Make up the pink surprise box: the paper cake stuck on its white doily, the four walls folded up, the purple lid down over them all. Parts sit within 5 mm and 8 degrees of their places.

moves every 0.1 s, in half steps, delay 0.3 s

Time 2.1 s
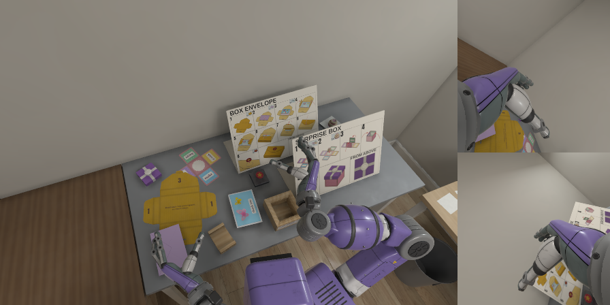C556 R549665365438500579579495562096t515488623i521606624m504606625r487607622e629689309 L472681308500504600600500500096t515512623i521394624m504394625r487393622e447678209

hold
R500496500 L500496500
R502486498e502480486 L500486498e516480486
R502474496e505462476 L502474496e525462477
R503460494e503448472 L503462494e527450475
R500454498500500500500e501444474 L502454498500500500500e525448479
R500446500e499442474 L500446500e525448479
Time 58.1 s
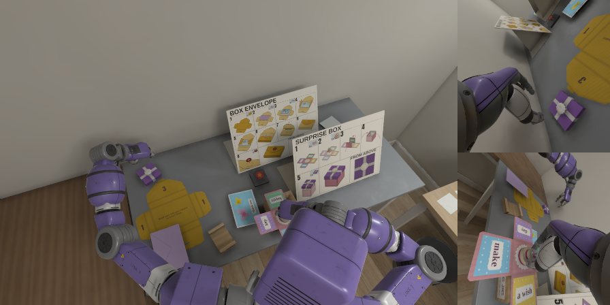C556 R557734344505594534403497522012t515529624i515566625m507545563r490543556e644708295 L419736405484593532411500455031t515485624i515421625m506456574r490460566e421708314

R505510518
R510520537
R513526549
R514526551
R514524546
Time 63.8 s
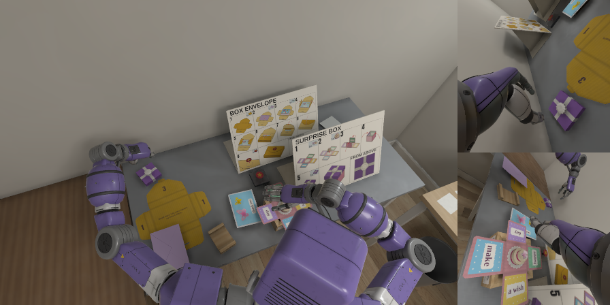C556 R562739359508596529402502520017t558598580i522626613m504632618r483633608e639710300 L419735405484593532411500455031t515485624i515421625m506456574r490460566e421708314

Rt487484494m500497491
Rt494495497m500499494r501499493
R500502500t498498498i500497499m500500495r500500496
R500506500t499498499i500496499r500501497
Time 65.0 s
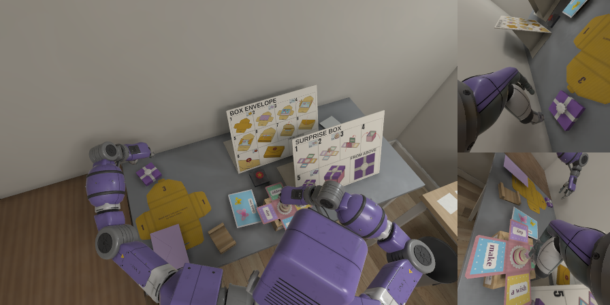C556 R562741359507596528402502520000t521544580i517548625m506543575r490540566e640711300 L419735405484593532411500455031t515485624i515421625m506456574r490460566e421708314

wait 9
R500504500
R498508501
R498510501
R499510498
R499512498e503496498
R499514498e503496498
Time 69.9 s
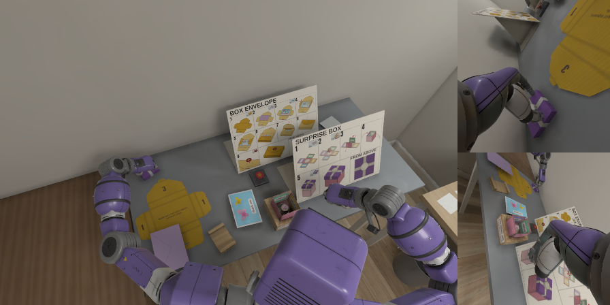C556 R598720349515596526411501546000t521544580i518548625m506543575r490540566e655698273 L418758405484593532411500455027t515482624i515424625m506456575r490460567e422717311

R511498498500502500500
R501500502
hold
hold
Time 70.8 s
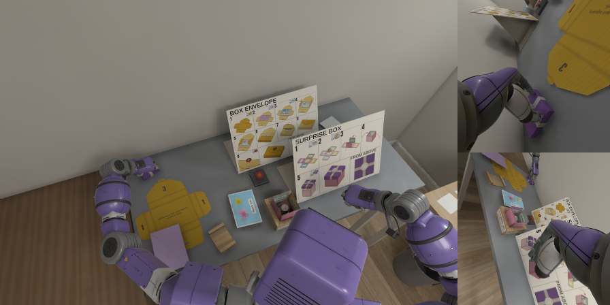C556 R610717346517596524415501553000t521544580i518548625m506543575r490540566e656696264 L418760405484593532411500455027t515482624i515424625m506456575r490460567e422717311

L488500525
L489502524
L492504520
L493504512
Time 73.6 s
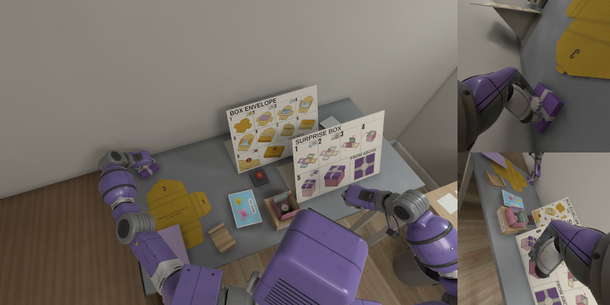C556 R610717346517596524415501553000t521544580i518548625m506543575r490540566e656696264 L414760413484593533410500456026t514482624i515425625m506456575r490460567e432712325

Lt501496500i500505500
Lt501496500i500505500
Lt500496500i500506500
Lt501496500i501506500
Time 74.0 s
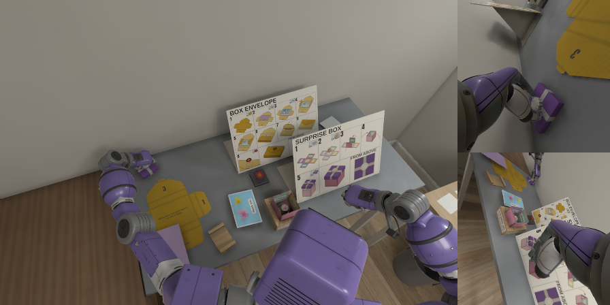C556 R610717346517596524415501553000t521544580i518548625m506543575r490540566e656696264 L414760413484593533410500456021t514478624i515427625m506456575r490460567e432712325

Lt501501500i501507500
Li501508500
Li501508500
Li501509499
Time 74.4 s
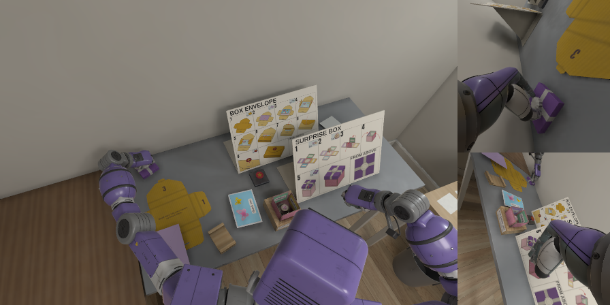C556 R610717346517596524415501553000t521544580i518548625m506543575r490540566e656696264 L414760413484593533410500456018t514476625i514430626m506456575r490460567e432712325

Li501510499
Li501510499
Lt500498500i501505499
Lt500491498i501508497m500500499r500500499
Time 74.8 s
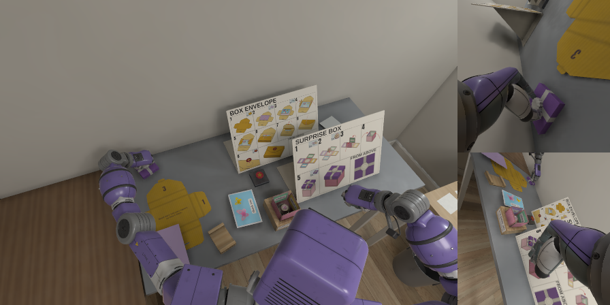C556 R610717346517596524415501553000t521544580i518548625m506543575r490540566e656696264 L415760413484593534410501456017t515478625i515435627m506456575r490460567e432712325

Lt501485497i502513495m500500497r500500497
Lt501482496i503517494
Lm500500497r500500497
Lm500500497r500500497
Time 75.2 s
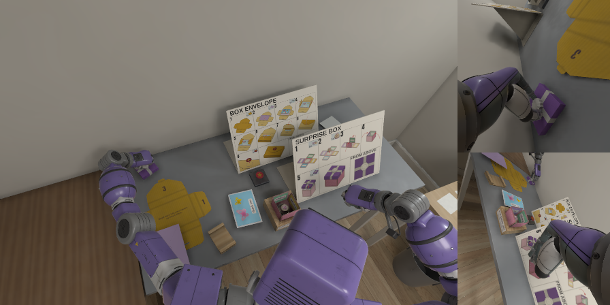C556 R610717346517596524415501553000t521544580i518548625m506543575r490540566e656696264 L414760413484593534410501456016t515478624i515438626m506456574r490460566e432712325

Lt501484497m500500497r500500497
Lm500500497r500500497
hold
L497504499m500500497r500499497
L497484499
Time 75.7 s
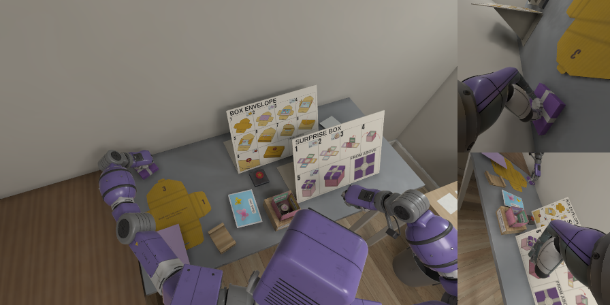C556 R610717346517596524415501553000t521544580i518548625m506543575r490540566e656696264 L414760413484593534410501456015t515478624i515439626m507456569r490460560e432712325

L499458498m500500497r500499498
L502426499501502502500t501487497i502514496m500500497r500499498
L505410497t501491498i501509497
L513400494500502500500t501492499i501508498r500499500
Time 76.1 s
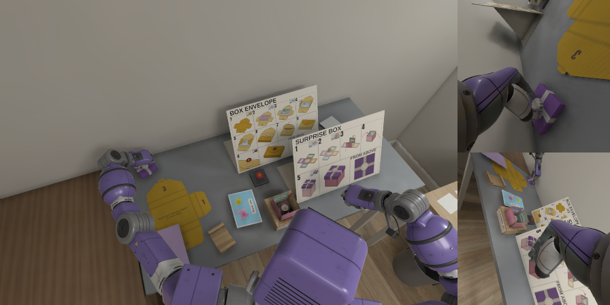C556 R609717346517596524415501553000t521544580i518548625m506543575r490540566e656696264 L414758413484593533410500456015t515477625i516439626m507456566r490459558e432712325

L525400491499504498500
L542406484t501491498m500500501r500500501e479478483
L562414478500504500500
L577438471t501490498i502510497
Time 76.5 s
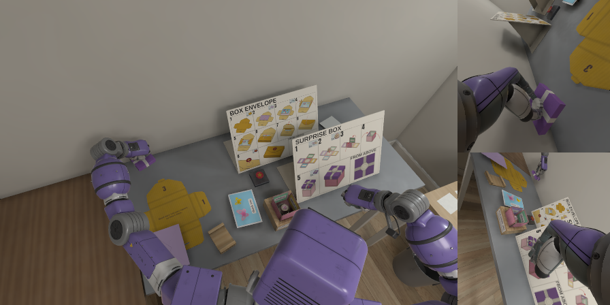C556 R609717346517596524415501553000t521544580i518548625m506543575r490540566e656696264 L417736412484593534409500458016t515478625i515438626m507456564r490457557e428705323

L589454468499504498500t501489498i502511496m500499499
L598470464t501488498i502513496r500499499
L603484463499504498500t501486497i502514495
L604494462t501484496i502515495
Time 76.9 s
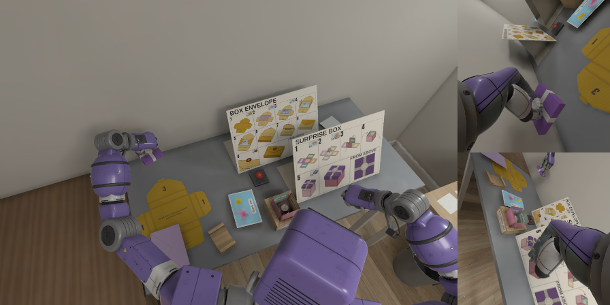C556 R609717346517596524415501553000t521544580i518548625m506543575r490540566e656696264 L433720406484593534408499460016t515478624i516439626m507455564r490458557e423705317

L604500462501504497500i502516495
L600502463501506497500m500500499
L604502462t502485497e504508502
L604502462499504498500e510508512
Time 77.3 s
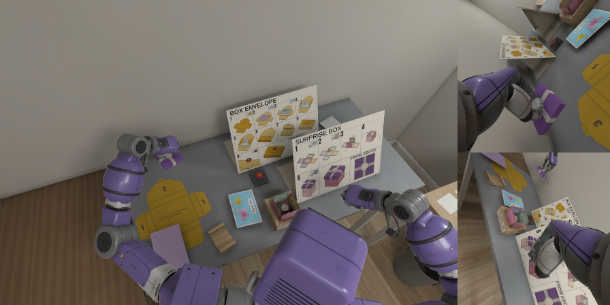C556 R610717346517596524415501553000t521544580i518548625m506543575r490540566e656696264 L454718398485593534408499462015t515477624i515439626m507455563r490457556e421707314

L603500463499504498500e515508519
L604500462499506498500
L604500462
L600500463500504500500
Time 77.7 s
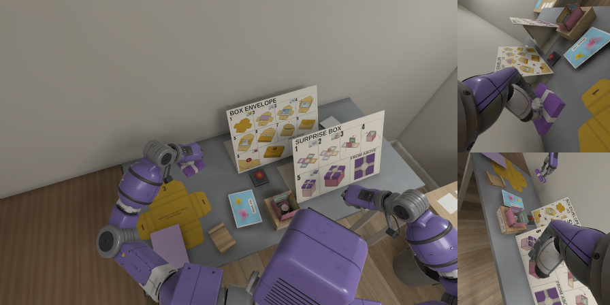C556 R609717346517596524415501553000t521544580i518548625m506543575r490540566e656696264 L476719390486593535407499464016t516478624i515439626m507455563r490457556e422709316

L603500463499504498500
L604500462501504497500
L600500463502504499500t500486497i502513496
L602500462500506500500t500491498i501509497
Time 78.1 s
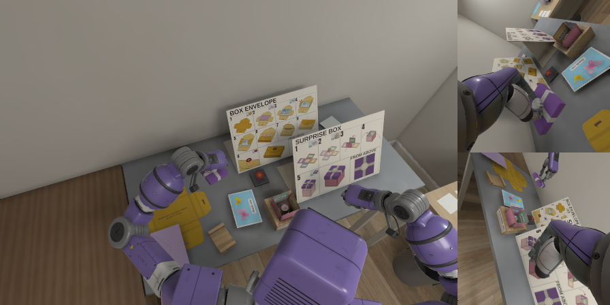C556 R609717346517596524415501553000t521544580i518548625m506543575r490540566e656696264 L496718383487593535406499467016t516478624i515439626m507455563r490457556e428711321

L603500463t500489498i501510497
L603500463499504498500t500492499i501508498m500500501
L602500462r500501501
L603502461500504500500t501492499m500501502
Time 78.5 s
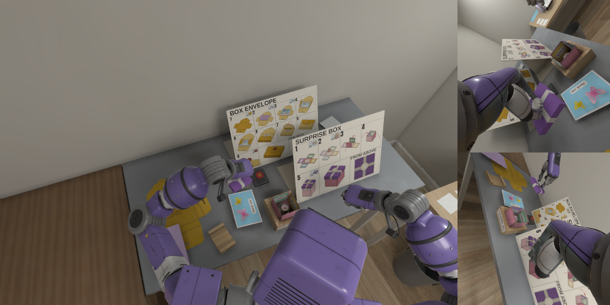C556 R609717346517596524415501553000t521544580i518548625m506543575r490540566e656696264 L518718375489593536405500470016t515478624i515439626m507455563r490457556e440713331

L604506462
L598512464502504499500
L597520462
L581530470t501491498r500500501
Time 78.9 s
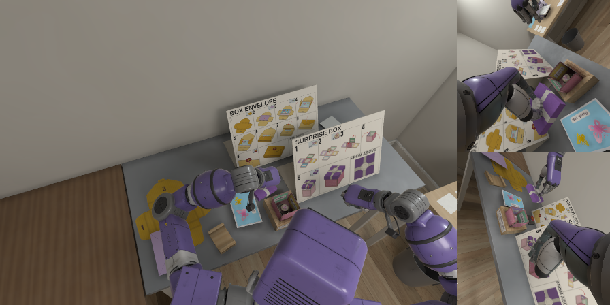C556 R610717346517596524415501553000t521544580i518548625m506543575r490540566e656696264 L543719366489593535404500472016t515478625i515438626m507456564r490458557e462713342

L566542476500502500500
L536548486t500492498e519520497
L513542494499502498500
L502526499
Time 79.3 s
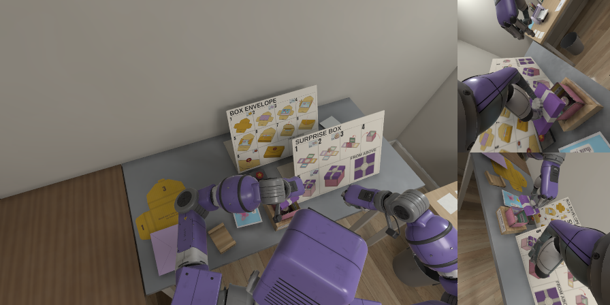C556 R610717346517596524415501553000t521544580i518548625m506543575r490540566e656696264 L559724359490593536404500473016t515478624i515438626m507456564r490458558e475715345

hold
Lt501492499
hold
hold
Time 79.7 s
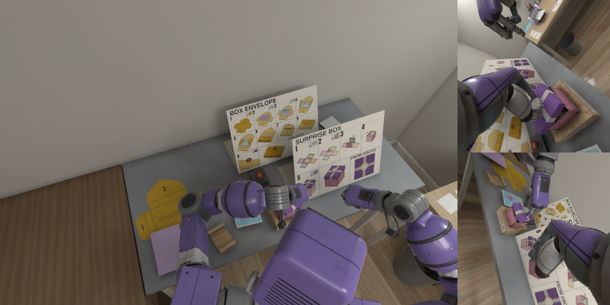C556 R609717346517596524415501553000t521544580i518548625m506543575r490540566e656696264 L562731358491593536403500474016t515478624i515438626m507456564r490458558e477719344

hold
hold
L498508501503500498500
L497514499505502497500
L497518499
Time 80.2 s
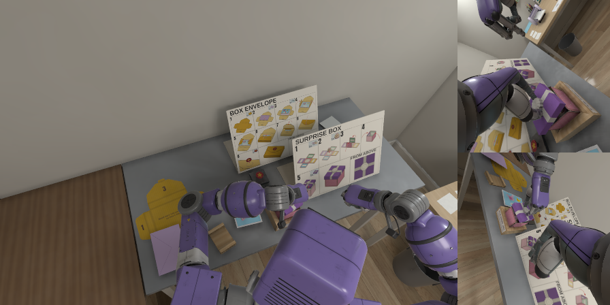C556 R609717346517596524415501553000t521544580i518548625m506543575r490540566e656696264 L562731358491593536403500474016t515478624i515438626m507456564r490458558e477719344

L498518501503500501500
L500518500502500499500
L500518500
L500520500t501490498i502510497
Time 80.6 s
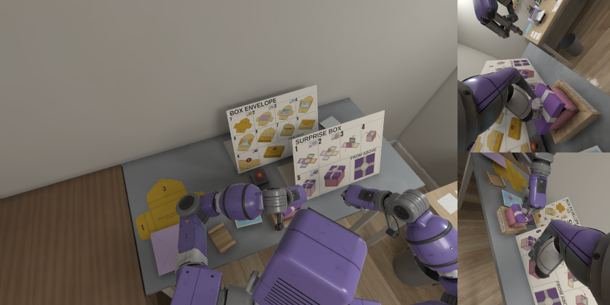C556 R609717346517596524415501553000t521544580i518548625m506543575r490540566e656696264 L562734358492592538403502475016t515478624i515438626m507456564r490458558e475721343

L500518500t501489498i502511497m500500499r500500499
L500516500t501490498i502510497m500499499
L500514500t501492499i501508498
L500510500m500500501
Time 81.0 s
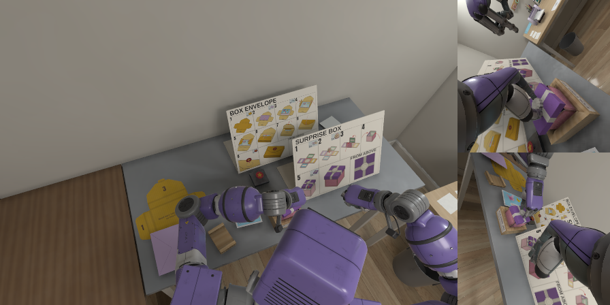C556 R609717346517596524415501553000t521544580i518548625m506543575r490540566e656696264 L562738358493592539403503475016t515478624i516438626m507456564r490458558e474724342

L500506500
Lr500500501
hold
L500498500t501491498i501510497
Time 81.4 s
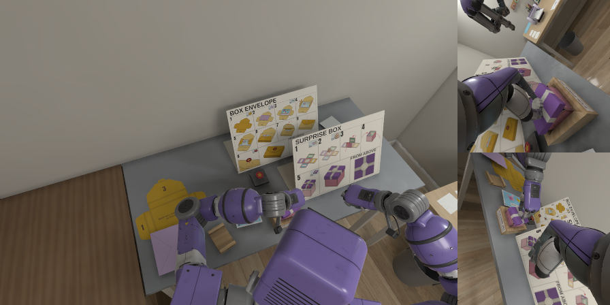C556 R609717346517596524415501553000t521544580i518548625m506543575r490540566e656696264 L562740358493592539403503475016t515478624i516438626m507455564r490458557e474725341

L500492500500502500500t502489498i502512497m500500499r500500499
L498486497506510498500t501490498i501510497
L494482492512518497500t501492499i501508498
L491484487517522493500m499500501
L491490487519522492500r500500501
L496496491511514495500
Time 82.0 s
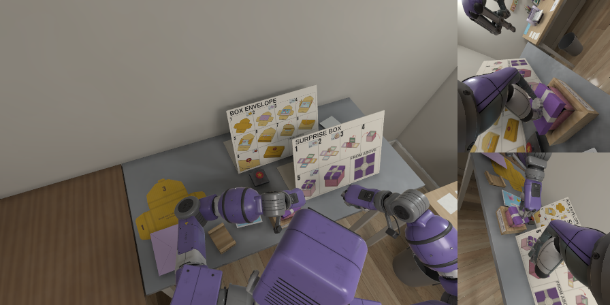C556 R610717346517596524415501553000t521544580i518548625m506543575r490540566e656696264 L562739358494591540402503478016t516478624i515438626m507456564r490458557e473724341

hold
L500500500
L498500501500500500500
hold
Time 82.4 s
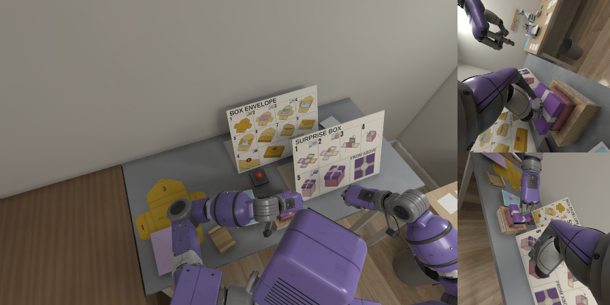C556 R609717346517596524415501553000t521544580i518548625m506543575r490540566e656696264 L561736356505586550401510493016t516478625i515438626m506456565r490458558e467725340

hold
hold
L501504502499500503500
L501508502
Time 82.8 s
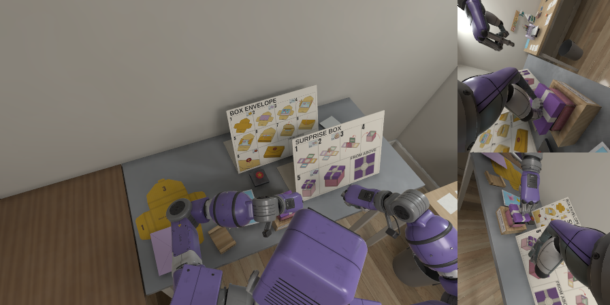C556 R609717346517596524415501553000t521544580i518548625m506543575r490540566e656696264 L561736356505586551401510493016t516478625i515438626m506456565r490458558e467725340

L501512502
L500514500
L500512500
L500510500
L501506502
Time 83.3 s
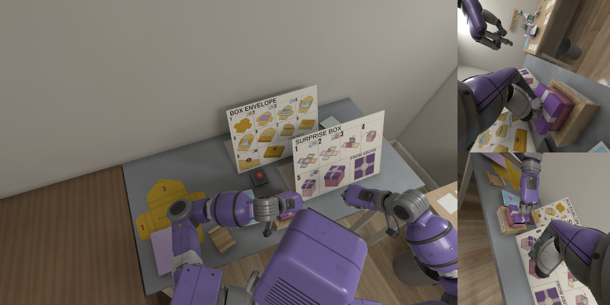C556 R610717346517596524415501553000t521544580i518548625m506543575r490540566e656696264 L561738356504586550401508493016t516478625i515438626m506456565r490458558e467726339

L503504505498502501500
L504502507
L504500507498500501500
L503502508495500503500
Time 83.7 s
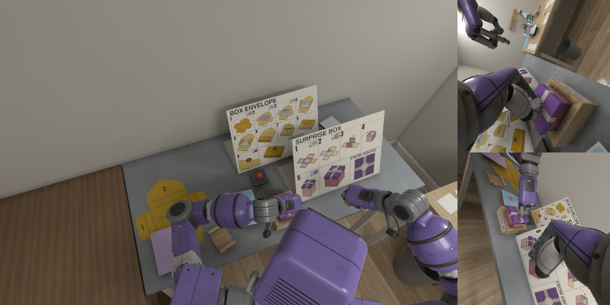C556 R609717346517596524415501553000t521544580i518548625m506543575r490540566e656696264 L561740356504586550401508493016t516478625i515438626m506456565r490458558e467726339

L503504508489500505500
L503506505487500506500t499492498
L503506505487500506500
L502508503491500504500
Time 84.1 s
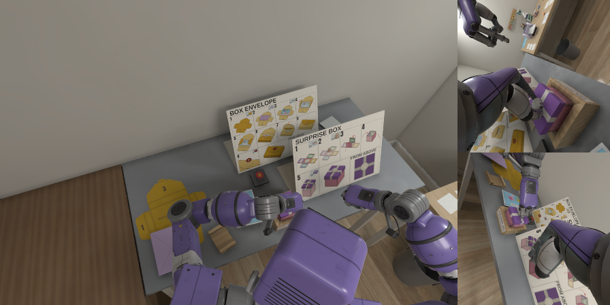C556 R609717346517596524415501553000t521544580i518548625m506543575r490540566e656696264 L562740358502588547400506494016t516478625i515438626m506456565r490458558e468725340

L501510502492500503500
L499512498
L499512498
L499512498
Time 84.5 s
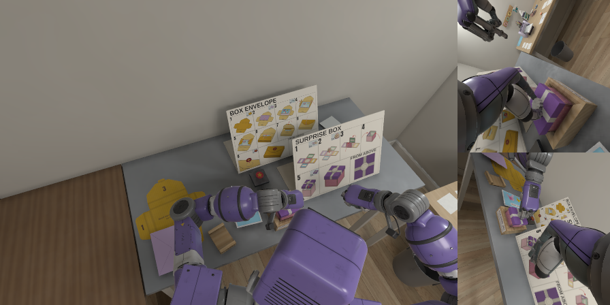C556 R610717346517596524415501553000t521544580i518548625m506543575r490540566e656696264 L562742358499591540400502494016t515478624i515438626m506456565r490458558e470725340

L500510500
hold
hold
Lt501491499
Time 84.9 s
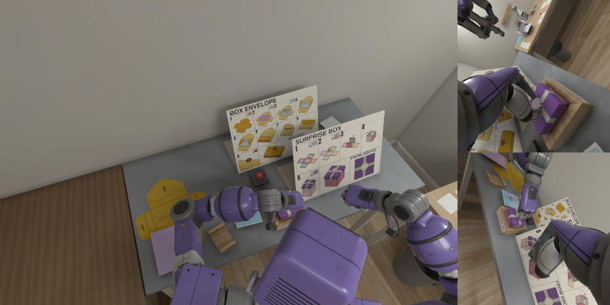C556 R609717346517596524415501553000t521544580i518548625m506543575r490540566e656696264 L562744358499592539400501494016t514478624i515438626m506456565r490458558e470726340

L500502500
hold
Lt501491498i501509497
Lt501492499i501507498
Lt500498500i500502500
L500500500t500501500i500499500
Lt500501500i500499500
Lt500502500i500498500
Lt500502500i500497500
Lt500505500i499493500m500500501r500500501
Lt500509500i499483499m500500502r500501504
Lt501506500i500484498m500502505r500501505
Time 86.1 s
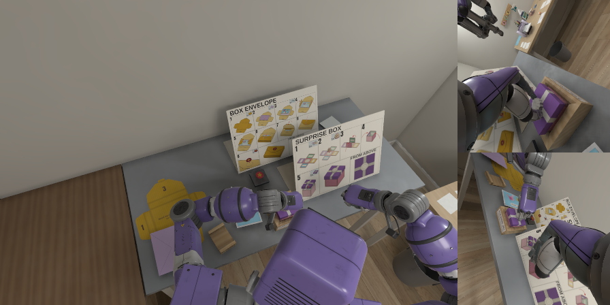C556 R609717346517596524415501553000t521544580i518548625m506543575r490540566e656696264 L562745358499592539400501494019t515480625i515436626m506455565r490458558e469726340

Lt500501500i500493499m500502505r500501505
Li501501500m500500506r500501504
Lt500498500m500499504r500501503
L500498500t501498499i500502500m500499503
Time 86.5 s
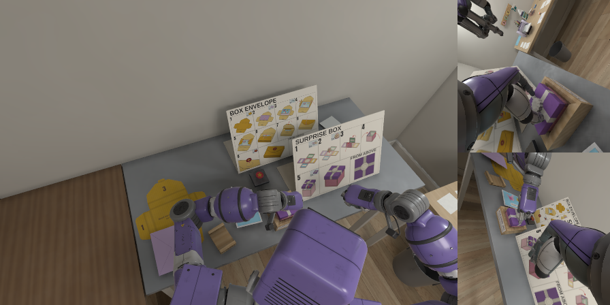C556 R609717346517596524415501553000t521544580i518548625m506543575r490540566e656696264 L562745358499592539400501494033t514487625i515422625m506456567r490459561e469726340

hold
L500494500i500501500
L500480500t500498500
L500464500
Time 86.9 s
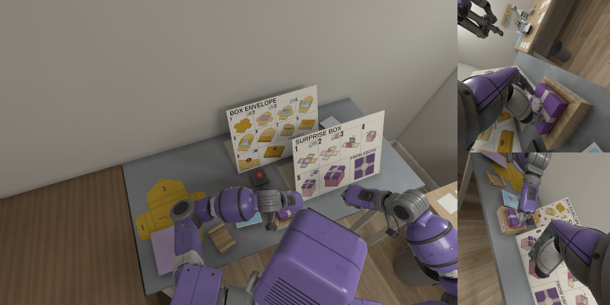C556 R609717346517596524415501553000t521544580i518548625m506543575r490540566e656696264 L562745358499592539400501494030t515485624i515423625m506456573r490460566e469726340

L497446495
L491432489t500503500i500496500
L482426480t500506500i500495500
L475428473e496454512
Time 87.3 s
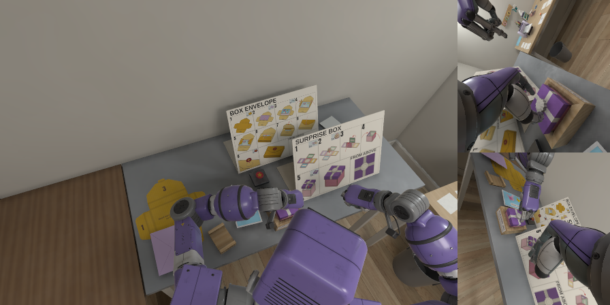C556 R609717346517596524415501553000t521544580i518548625m506543575r490540566e656696264 L562739358499592539400501494028t515483624i515424625m506456574r490460566e471722342

L474442472i500498500e491460508
L478460474
L485478484
hold
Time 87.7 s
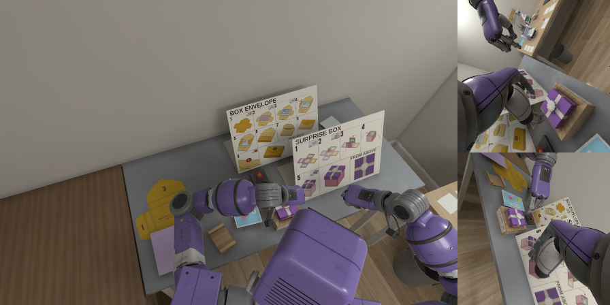C556 R609717346517596524415501553000t521544580i518548625m506543575r490540566e656696264 L558724353499592539400502494035t515488624i515419625m506456574r490460566e470714344

hold
hold
hold
hold
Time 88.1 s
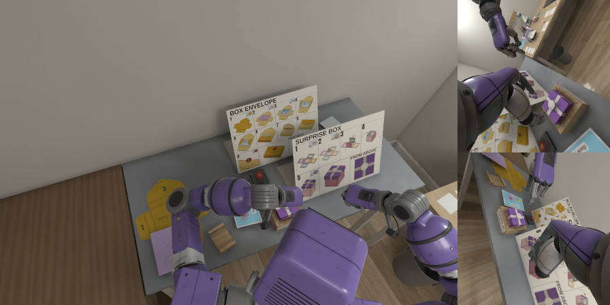C556 R609717346517596524415501553000t521544580i518548625m506543575r490540566e656696264 L555720351499592539400502494036t515488624i515419625m506456574r490460566e469712344

hold
hold
hold
hold
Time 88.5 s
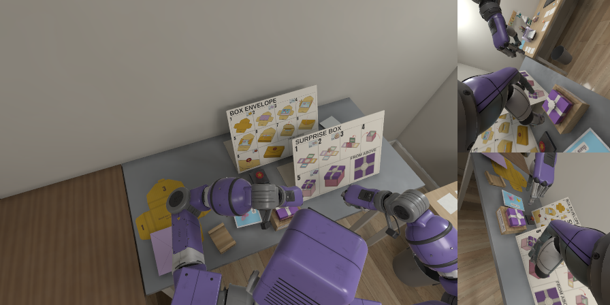C556 R609717346517596524415501553000t521544580i518548625m506543575r490540566e656696264 L555720351499592539400501494036t515488624i515419625m506456574r490460566e469712344

hold
hold
